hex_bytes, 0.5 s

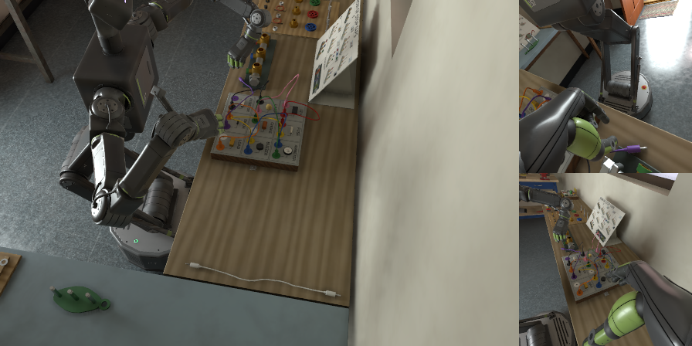R -157 869 780, -29 87 40, 81 -1 59, 96, tips 15 -12 123, 21 106 124, 4 106 125, -13 107 122, -28 104 102. L -67 1127 1368, -4 98 18, 74 -10 67, 12, tips 15 -28 124, 15 -66 125, 7 -44 74, -10 -40 66, -21 -39 59. Base. Camera 1247, 2 81 59, 100 -2 0

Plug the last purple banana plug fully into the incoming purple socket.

8008008008008008000008008008008008008008008008008008008008008008007BB88EA916F5BE78EAE0E800800800800800800800800800800800800800800800800800800
